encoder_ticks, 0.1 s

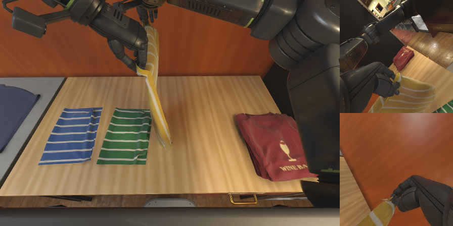R joints 106 10 -86 82 56 -70 55, 619 77 1279, 34 0 -94, 88 35 32, 0, tips 12 39 101, 18 46 105, 8 48 106, -10 41 102, -23 43 92. L joints 129 50 -98 119 128 -62 -23, 384 77 1283, 13 5 -99, -1 100 5, 0, tips 14 -45 100, 18 -49 106, 4 -32 102, -11 -38 102, -23 -39 91. Torso joints 819. Base. Head 0 54. Camera 127 1 1479, 58 0 -82, 0 -100 0
3252,2164,1071,2979,2680,1252,2677,0,12,39,101,18,46,105,8,48,106,-10,41,102,-23,43,92,3514,2613,933,3403,3504,1339,1782,0,14,-45,100,18,-49,106,4,-32,102,-11,-38,102,-23,-39,91,819,0,0,2048,2048,2667

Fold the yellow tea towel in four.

3260,2163,1053,2975,2682,1256,2699,0,19,71,79,16,24,93,5,34,99,-10,42,103,-23,43,92,3485,2608,957,3399,3511,1330,1668,0,19,-72,78,16,-22,92,5,-27,98,-11,-38,102,-23,-40,91,819,0,0,2048,2047,2667
